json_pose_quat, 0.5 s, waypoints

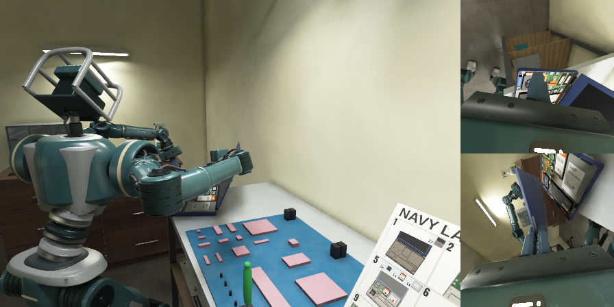R 228 -370 227, 55 77 -31, -23 -21 -95, 5. L 600 -36 93, 3 -41 -91, 33 -86 39, 0. Base. Camera -634 -749 490, 93 31 -21, 32 -95 -1
{"right": {"position": [0.228, -0.370, 0.227], "rotation": [0.566, -0.762, 0.271, -0.161], "gripper": 0.005}, "left": {"position": [0.600, -0.036, 0.093], "rotation": [0.207, 0.964, 0.167, -0.020], "gripper": 0.000}, "base": [0.000, 0.000, 0.000]}

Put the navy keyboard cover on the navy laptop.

{"right": {"position": [0.228, -0.370, 0.228], "rotation": [0.571, -0.758, 0.270, -0.162], "gripper": 0.000}, "left": {"position": [0.603, -0.043, 0.040], "rotation": [0.213, 0.962, 0.171, -0.020]}}
